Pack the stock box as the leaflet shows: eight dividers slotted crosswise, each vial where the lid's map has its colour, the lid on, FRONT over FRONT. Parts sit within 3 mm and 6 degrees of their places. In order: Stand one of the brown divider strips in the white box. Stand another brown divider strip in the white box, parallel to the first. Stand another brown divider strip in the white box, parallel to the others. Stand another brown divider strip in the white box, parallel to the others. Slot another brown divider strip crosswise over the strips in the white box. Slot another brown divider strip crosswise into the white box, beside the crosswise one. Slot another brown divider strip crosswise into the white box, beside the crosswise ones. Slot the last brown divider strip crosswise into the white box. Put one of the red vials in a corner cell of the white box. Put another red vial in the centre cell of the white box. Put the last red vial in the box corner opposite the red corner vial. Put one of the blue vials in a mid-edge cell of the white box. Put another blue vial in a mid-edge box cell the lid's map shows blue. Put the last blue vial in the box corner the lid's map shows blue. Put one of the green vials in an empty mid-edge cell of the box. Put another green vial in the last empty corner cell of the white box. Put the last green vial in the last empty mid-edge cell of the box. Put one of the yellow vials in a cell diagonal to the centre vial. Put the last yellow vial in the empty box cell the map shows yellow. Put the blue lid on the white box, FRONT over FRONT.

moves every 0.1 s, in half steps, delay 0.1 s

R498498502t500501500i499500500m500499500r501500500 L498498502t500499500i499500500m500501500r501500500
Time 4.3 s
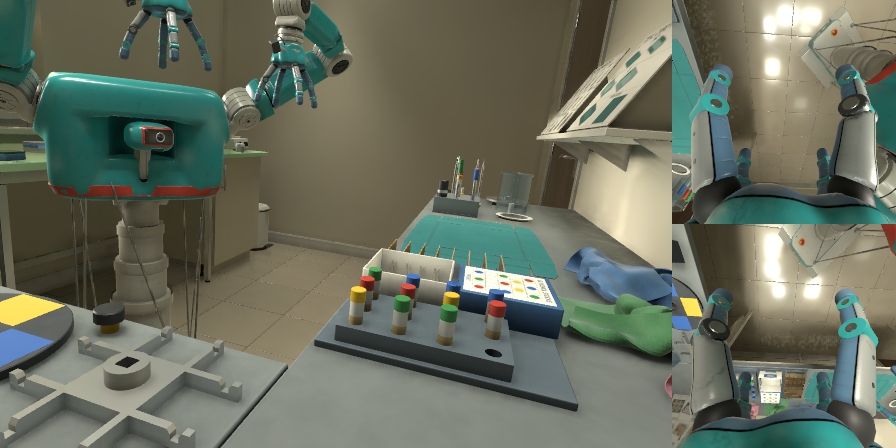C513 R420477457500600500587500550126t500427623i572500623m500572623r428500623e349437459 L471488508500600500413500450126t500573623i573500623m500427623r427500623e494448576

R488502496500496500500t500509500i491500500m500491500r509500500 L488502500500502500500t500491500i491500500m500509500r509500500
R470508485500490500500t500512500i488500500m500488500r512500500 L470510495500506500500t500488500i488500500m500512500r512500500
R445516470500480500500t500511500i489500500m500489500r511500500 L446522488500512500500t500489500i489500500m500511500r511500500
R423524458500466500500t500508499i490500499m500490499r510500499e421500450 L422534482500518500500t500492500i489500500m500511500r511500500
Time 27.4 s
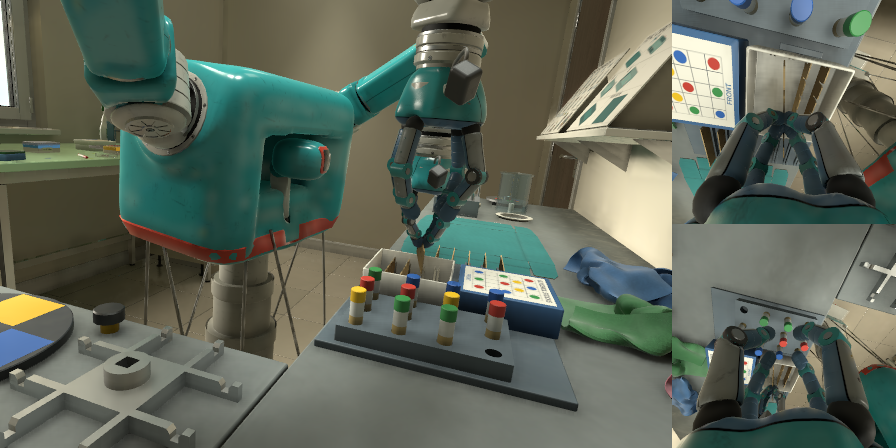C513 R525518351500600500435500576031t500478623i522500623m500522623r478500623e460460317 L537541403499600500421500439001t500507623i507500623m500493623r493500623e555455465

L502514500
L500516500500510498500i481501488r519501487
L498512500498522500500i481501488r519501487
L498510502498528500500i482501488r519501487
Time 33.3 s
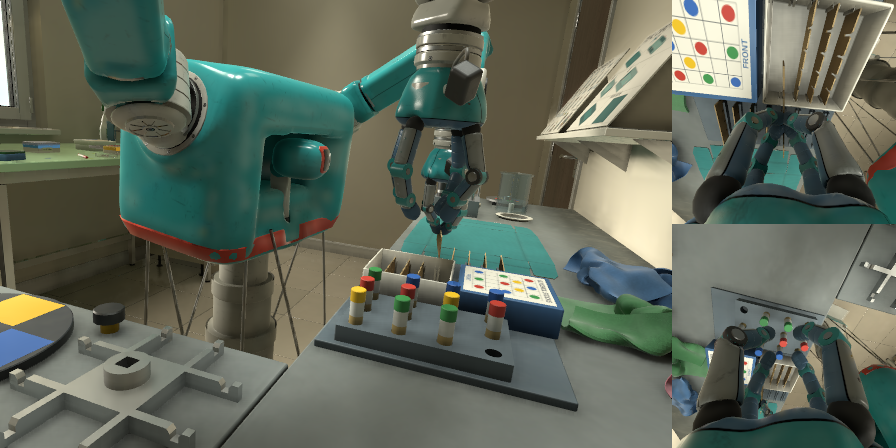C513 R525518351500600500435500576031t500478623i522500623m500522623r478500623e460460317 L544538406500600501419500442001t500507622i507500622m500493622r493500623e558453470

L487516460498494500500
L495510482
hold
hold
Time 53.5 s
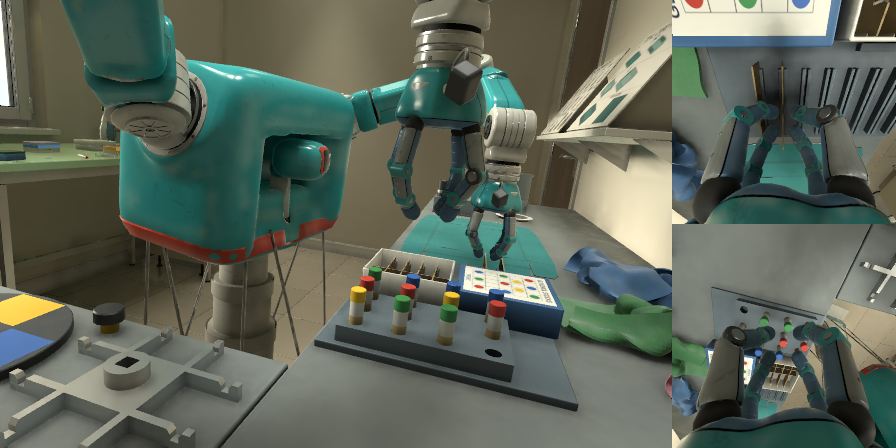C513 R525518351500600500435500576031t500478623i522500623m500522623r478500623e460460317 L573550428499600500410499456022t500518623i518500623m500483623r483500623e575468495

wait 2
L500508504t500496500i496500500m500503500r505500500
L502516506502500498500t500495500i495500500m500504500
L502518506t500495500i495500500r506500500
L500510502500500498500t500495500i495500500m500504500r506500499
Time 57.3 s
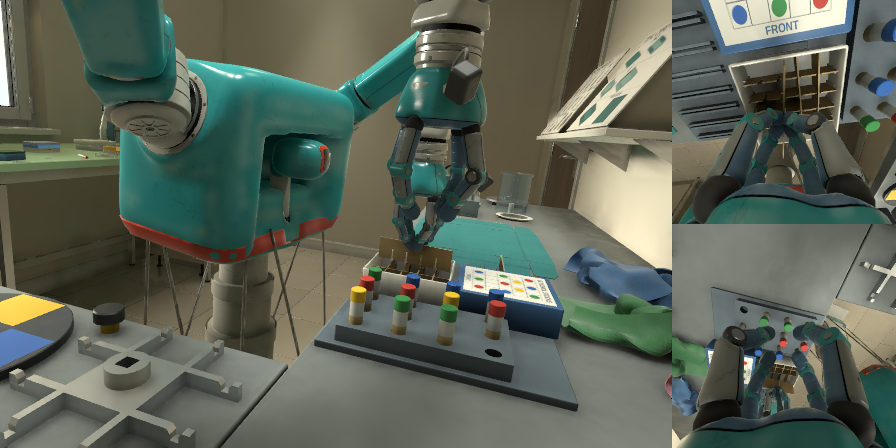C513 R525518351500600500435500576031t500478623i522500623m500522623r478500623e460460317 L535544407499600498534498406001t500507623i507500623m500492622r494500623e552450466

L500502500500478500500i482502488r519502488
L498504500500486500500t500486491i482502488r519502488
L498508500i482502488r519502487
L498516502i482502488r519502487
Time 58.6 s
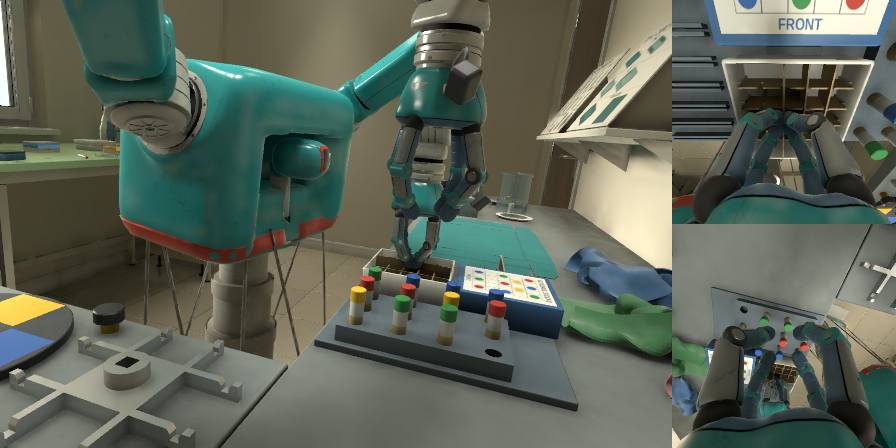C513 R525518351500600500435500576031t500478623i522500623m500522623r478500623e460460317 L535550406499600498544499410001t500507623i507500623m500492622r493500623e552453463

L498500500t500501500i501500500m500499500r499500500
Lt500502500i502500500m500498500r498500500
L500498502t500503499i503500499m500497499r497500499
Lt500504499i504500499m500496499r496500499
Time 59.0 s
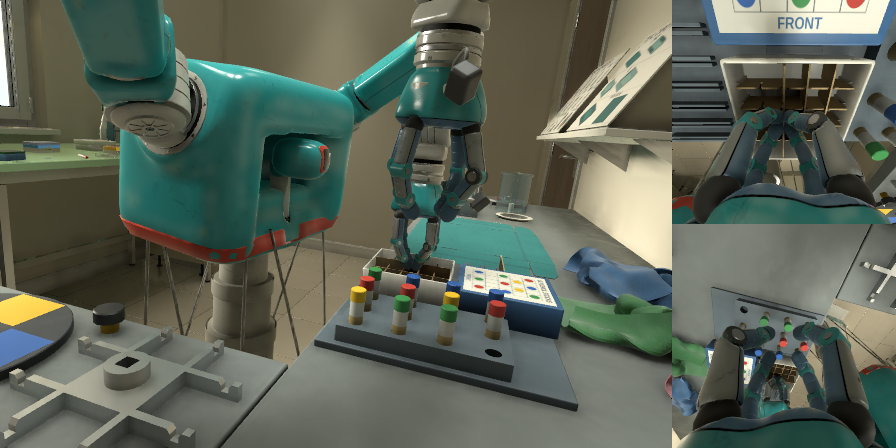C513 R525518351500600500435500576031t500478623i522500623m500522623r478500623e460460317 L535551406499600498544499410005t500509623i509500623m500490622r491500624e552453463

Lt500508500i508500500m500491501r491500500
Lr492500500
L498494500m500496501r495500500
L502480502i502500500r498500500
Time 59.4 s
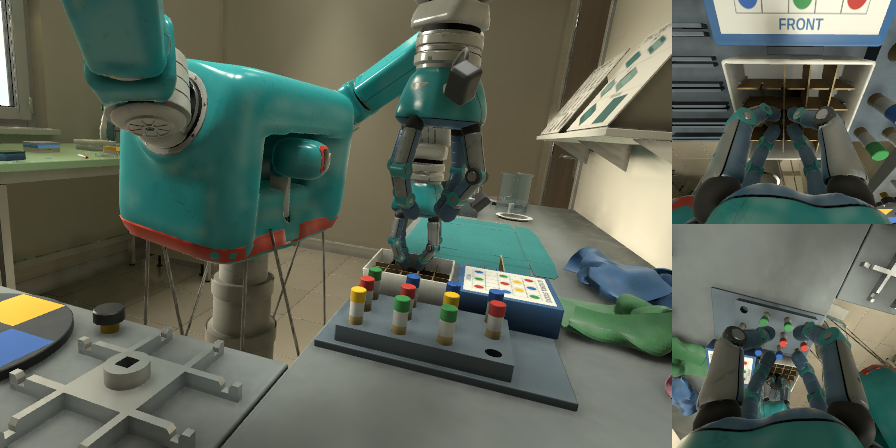C513 R525518351500600500435500576031t500478623i522500623m500522623r478500623e460460317 L535551406499600498544499410020t500516623i516500623m500483623r484500623e552453463

L510464506500504500500
L536466517500520500500
L559480528500540500500
L567492530500560500500
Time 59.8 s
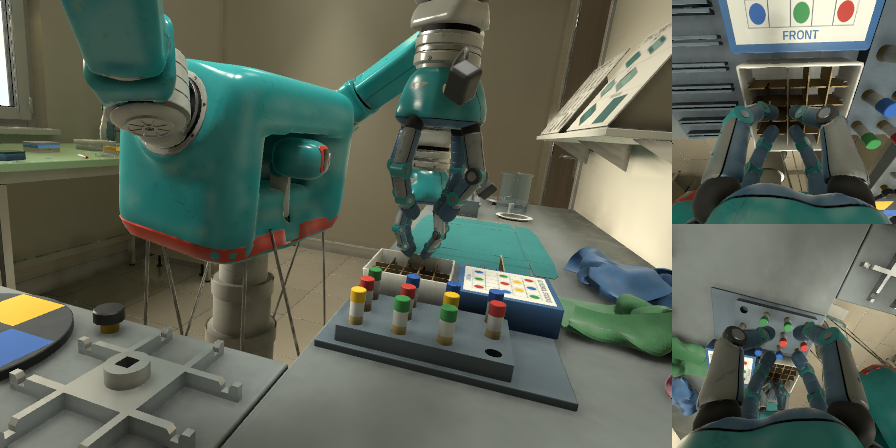C513 R525518351500600500435500576031t500478623i522500623m500522623r478500623e460460317 L543545410499600498530498405022t500517623i517500623m500482623r483500623e557452471

L561498528500570500500
L553498524500574500500
L549500521500576500500e533526539
L549500521500576502500e527524535
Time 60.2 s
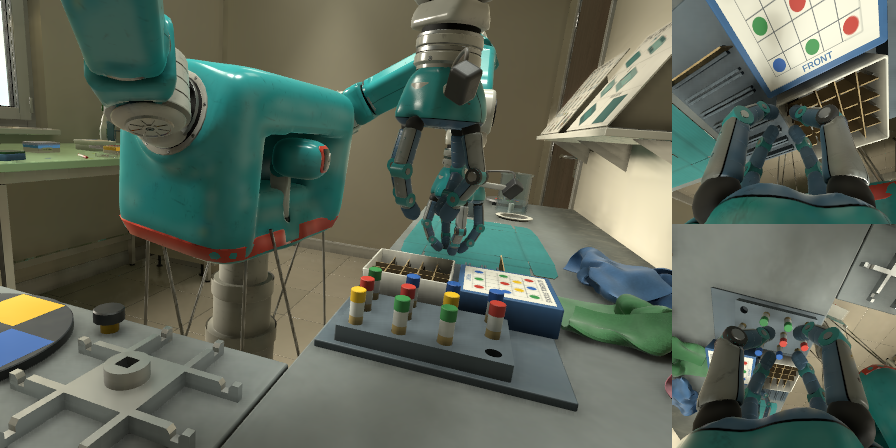C513 R525518351500600500435500576031t500478623i522500623m500522623r478500623e460460317 L554545414498600498484498401022t500517623i517500623m500482623r483500623e566458480

L549498521500576500500
L549498523500576500500
L553500524500574500500
L563502526500574500500
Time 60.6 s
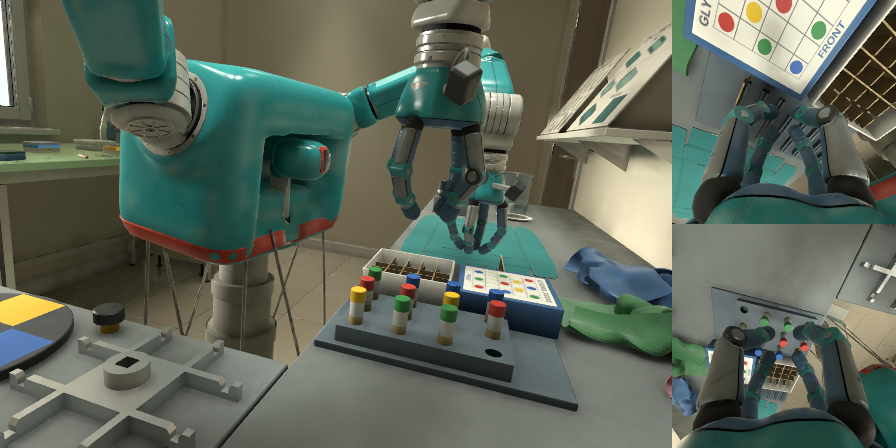C513 R525518351500600500435500576031t500478623i522500623m500522623r478500623e460460317 L565546419498600499434498425022t500517623i517500623m500482623r483500623e571464487

L567506528498568500500
L553516526500544500500
L536522517
L516514508
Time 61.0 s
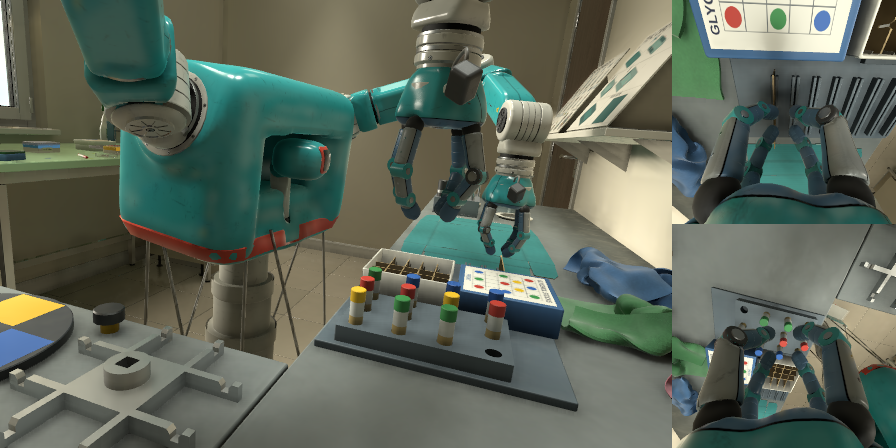C513 R525518351500600500435500576031t500478623i522500623m500522623r478500623e460460317 L579549425498600500410498457022t500517623i517500623m500482623r483500623e575470493

L504502502
hold
hold
hold
hold
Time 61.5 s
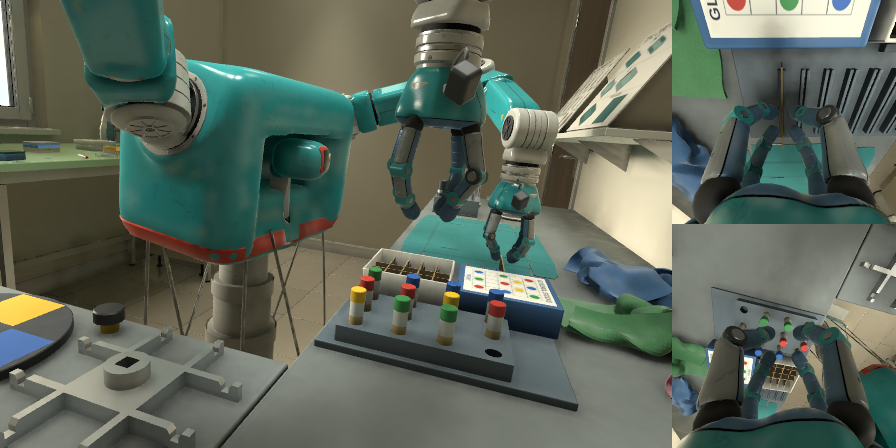C513 R525518351500600500435500576031t500478623i522500623m500522623r478500623e460460317 L580550425498600500410498456022t500517623i517500623m500482623r483500623e575471493

L498482502e496486502
L498470502500500498500
L500474504
L502490508500500498500
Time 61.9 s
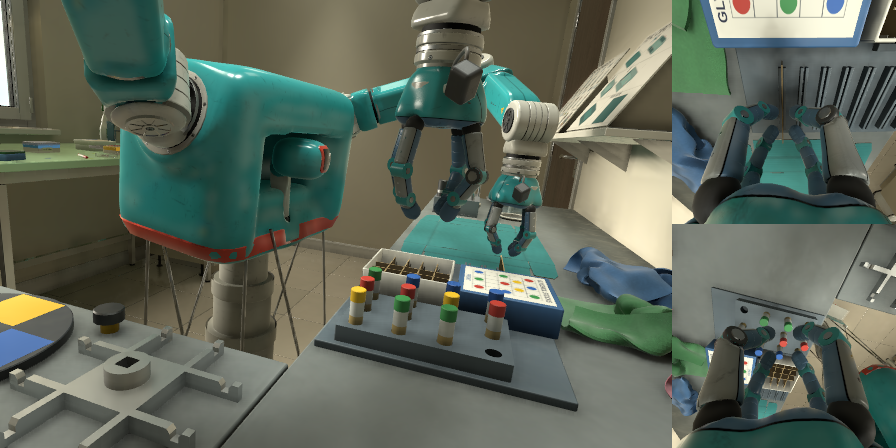C513 R525518351500600500435500576031t500478623i522500623m500522623r478500623e460460317 L580546426499600500410499456022t500517623i517500623m500482623r483500623e575468494

L504508506500500496500
L502520502
L498516502
hold
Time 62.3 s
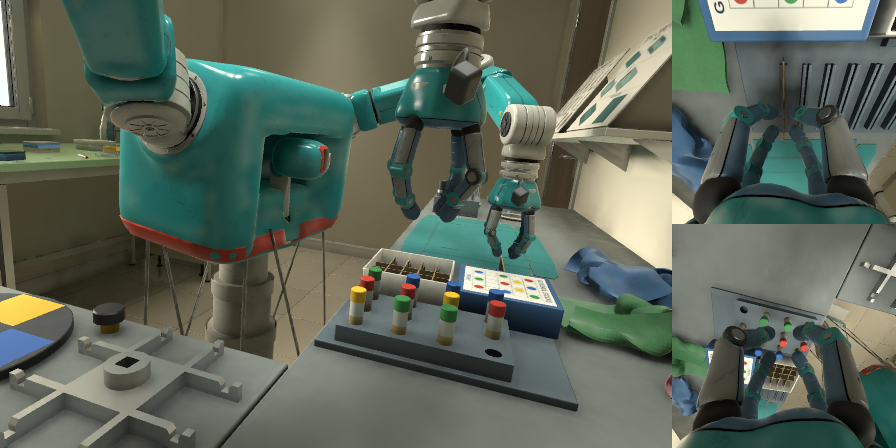C513 R525518351500600500435500576031t500478623i522500623m500522623r478500623e460460317 L580549426500600500410500456022t500517623i517500623m500482623r483500623e575469494

hold
L498498500
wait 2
L498510500502500500500t500495500i496500500m500505500r504500500
L498522500
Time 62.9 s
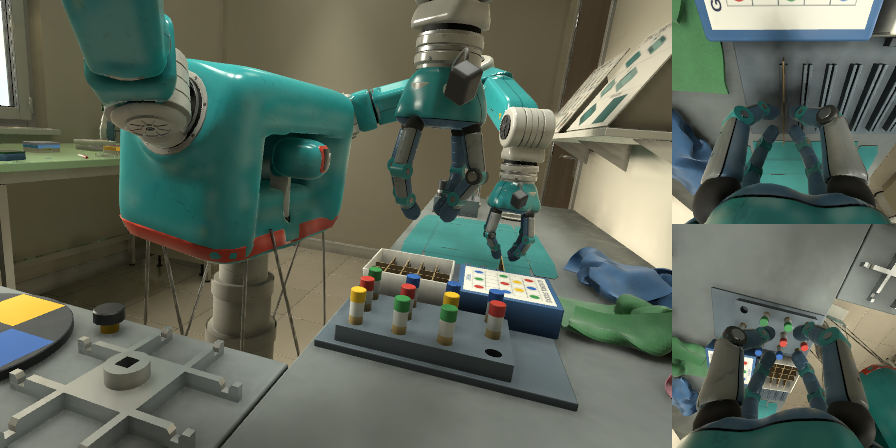C513 R525518351500600500435500576031t500478623i522500623m500522623r478500623e460460317 L580550426500600500410501456020t500516623i517500623m500483623r484500623e575469493

L498522500t500495500i496500500m500505500r504500500
L500512500t500495500i495500500m500505500r505500500
Lt500495500m500505500
Lt500495500i495500500m500505500r505500500
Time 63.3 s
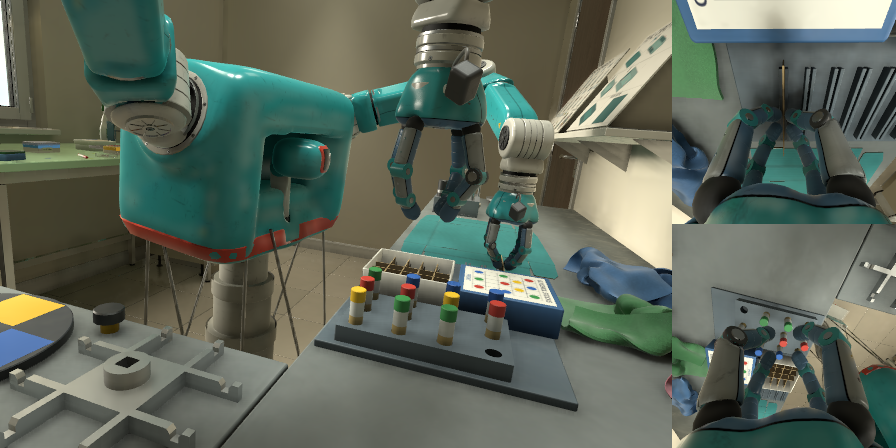C513 R525518351500600500435500576031t500478623i522500623m500522623r478500623e460460317 L580554426500600501410501456006t500509623i511500623m500490623r489500623e576472492

Lt500495500i495500500m500505500r505500500
Lt500500499i495500500m500501500r505500500
L498498502t500500499i500500499
L498496502t500493496i492500495m500510495r508500495
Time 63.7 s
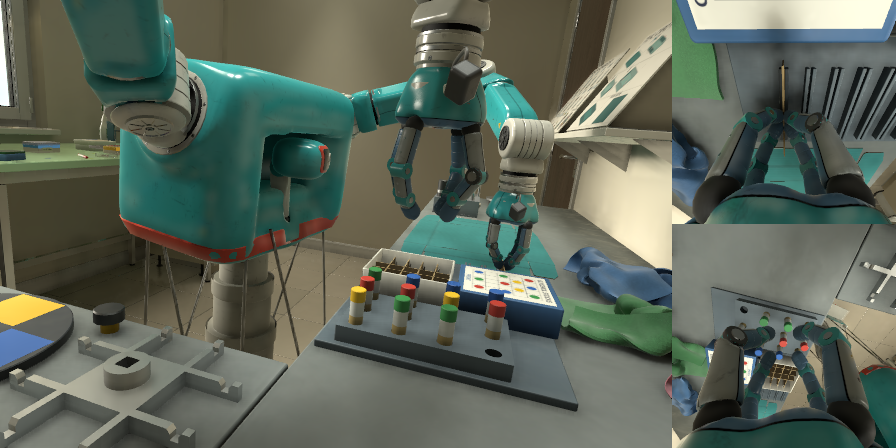C513 R525518351500600500435500576031t500478623i522500623m500522623r478500623e460460317 L580554426500600501410501456005t500509624i509500624m500490624r492500624e576471492

L498476502t500487493i485500490m500517490r514500490
L498454500t500484491i480500487m500521486r519500486
L494432498t500486492i481500488
L486424498500496500500r518500488
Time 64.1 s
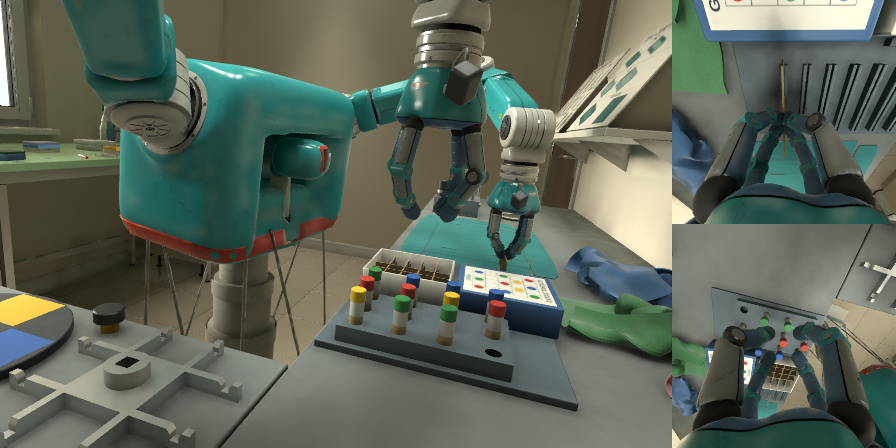C513 R525518351500600500435500576031t500478623i522500623m500522623r478500623e460460317 L580546426500600501410501456000t500506623i507500622m500493623r493500622e574468494

L460442489500474500500i482500489m500519488e480458493
L437470480500450500500e477460475
L427488478500434498500
L431496480500428498500
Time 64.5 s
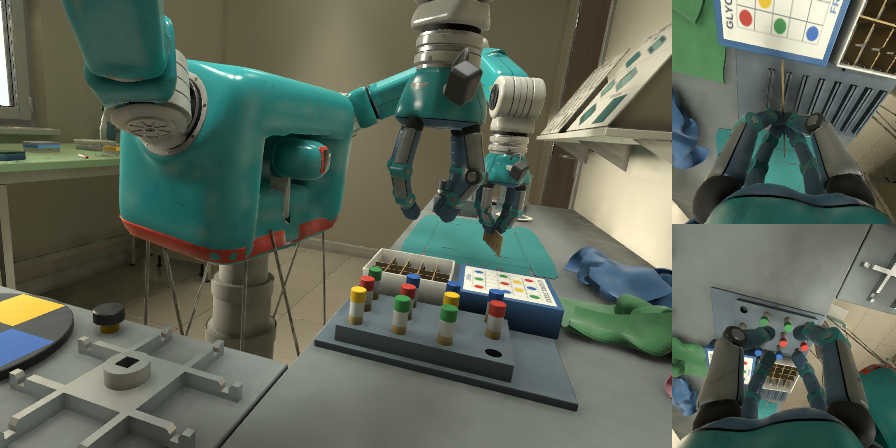C513 R525518351500600500435500576031t500478623i522500623m500522623r478500623e460460317 L567538422501600501433501426000t500506623i507500622m500493623r493500622e570459490

L434500482500426498500
L438500482500426500500
L438500482500426500500
L437500480498426498500e463468461
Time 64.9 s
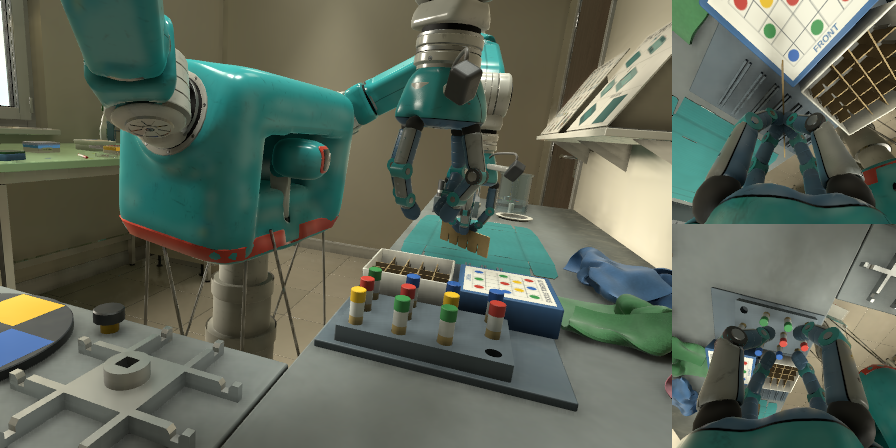C513 R525518351500600500435500576031t500478623i522500623m500522623r478500623e460460317 L555538418500600501475501403000t500506623i507500622m500493623r493500622e565454483

L429500478498426498500
L425502478500432498500
L438510482500452500500i483500489m500518488
L458516489500476500500
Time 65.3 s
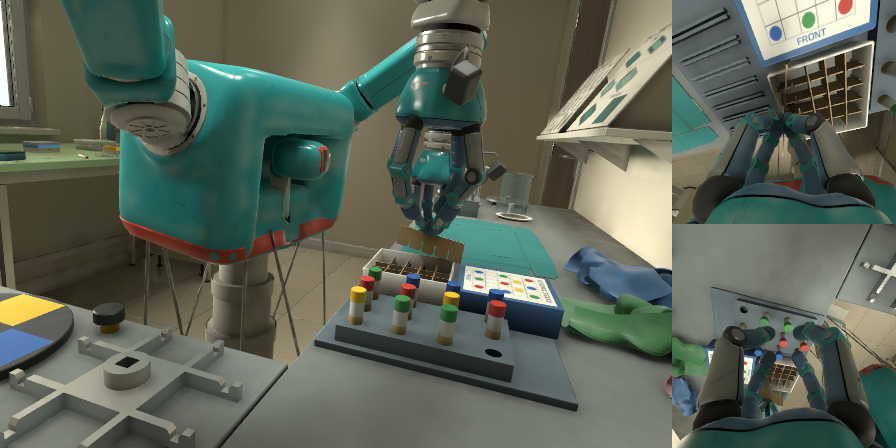C513 R525518351500600500435500576031t500478623i522500623m500522623r478500623e460460317 L540540414500600501521501402000t500505622i506500622m500494622r493500622e556448473

L480510495500490500500
L492502498
L498498500
hold
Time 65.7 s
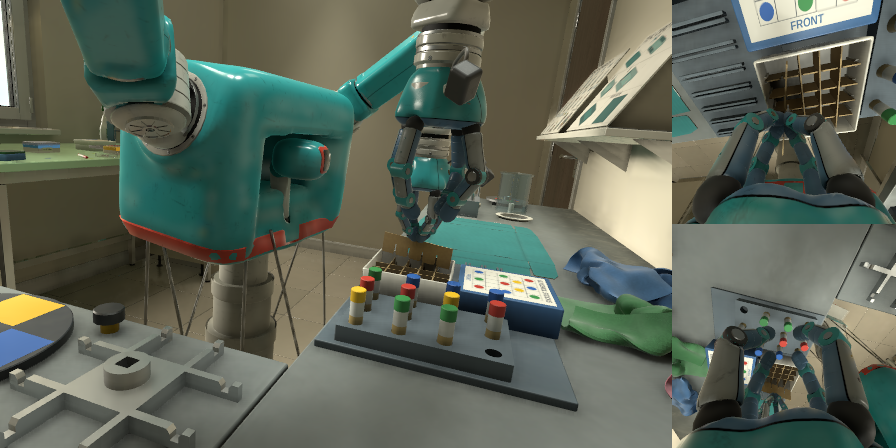C513 R525518351500600500435500576031t500478623i522500623m500522623r478500623e460460317 L538541413500600501525501403000t500506623i506500622m500494622r493500622e554448471

hold
L498502500498498494500
L496506498496492490500
L494506498496482492500
L496504500498474496500
